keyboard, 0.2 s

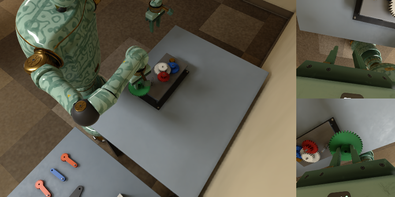R -48 824 509, 0 100 0, -76 0 -65, 28. L 34 817 889, 0 100 0, -63 0 -77, 46. Base. Camera 1803, 0 88 47, 100 1 0

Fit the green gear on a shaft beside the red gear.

R> d28 r12 w25 x28
